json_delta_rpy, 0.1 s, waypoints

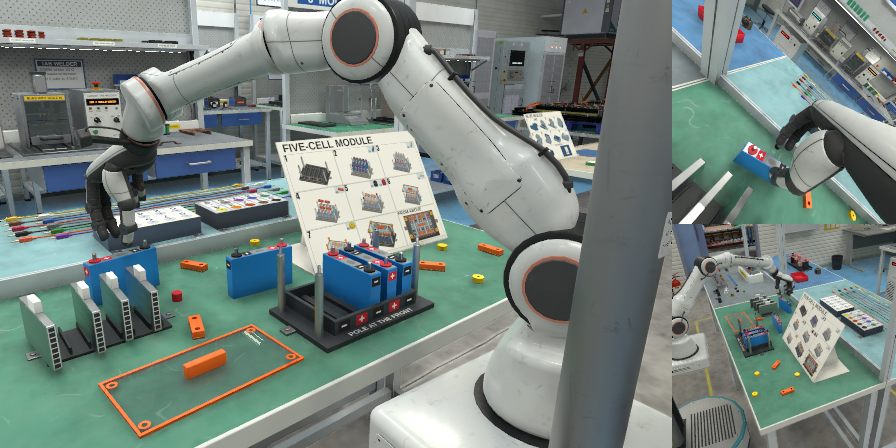R 782 327 129, 0 0 -100, 97 26 0, 44, tips 21 34 177, 34 99 178, 9 100 177, -14 57 94, -30 55 85. Base. Camera -211 521 438, 77 -56 -30, -58 -81 1

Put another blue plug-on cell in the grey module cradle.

{"arm": {"position": {"x": -1.4, "y": -1.1, "z": -19.0}, "rotation": {"roll": -0.1, "pitch": 0.2, "yaw": -0.3}, "grip": 0.33, "thumb": {"thumb_x": 0.1, "thumb_y": -1.2, "thumb_z": -0.3}, "index": {"index_x": -0.1, "index_y": -0.2, "index_z": 0.0}, "ring": {"ring_x": 0.0, "ring_y": 0.0, "ring_z": 0.2}, "little": {"little_x": -0.1, "little_y": 0.4, "little_z": -0.6}}, "base": {"forward": 0.1, "left": -0.4, "turn_left": 0.0}}
